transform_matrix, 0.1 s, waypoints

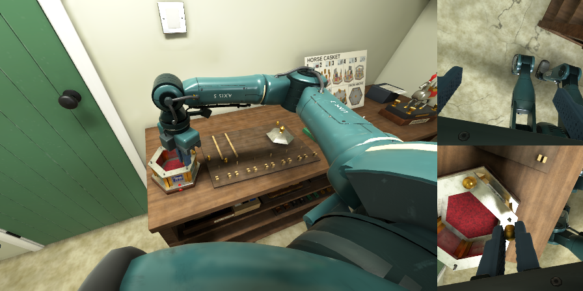R 423 -108 127, -1 -1 -100, -94 -34 1, 13. L 304 263 233, 1 1 -100, 0 -100 -1, 110. Base. Head -29 43. Camera 101 -41 482, 63 -36 -69, -49 -87 0
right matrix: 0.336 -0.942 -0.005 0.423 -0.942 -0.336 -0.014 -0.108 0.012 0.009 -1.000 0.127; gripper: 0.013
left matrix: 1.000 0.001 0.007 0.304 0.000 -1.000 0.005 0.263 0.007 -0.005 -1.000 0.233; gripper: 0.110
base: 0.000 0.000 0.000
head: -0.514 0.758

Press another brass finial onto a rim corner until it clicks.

right matrix: 0.331 -0.944 -0.004 0.423 -0.944 -0.331 -0.010 -0.108 0.008 0.007 -1.000 0.126; gripper: 0.000
left matrix: 1.000 0.000 0.000 0.303 0.000 -1.000 0.000 0.263 0.000 0.000 -1.000 0.233
head: -0.498 0.760
